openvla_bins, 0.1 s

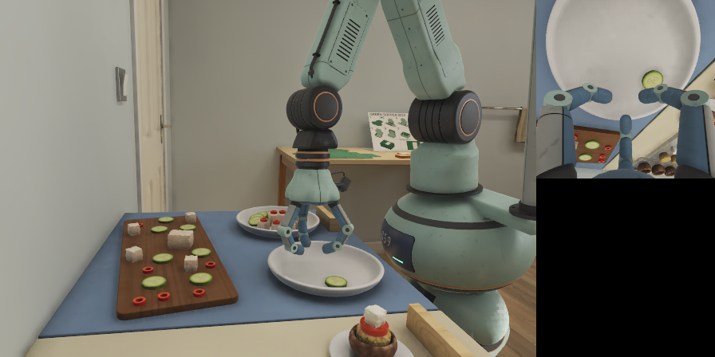R 76 130 661, -1 100 10, 18 10 -98, 40, tips 0 -29 132, 24 14 132, -24 14 132. Base. Camera 309, 3 -98 -20

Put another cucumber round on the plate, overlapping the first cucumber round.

114 125 139 129 134 129 72 128 128 128 128 128 128 128 128 128 128 128 128
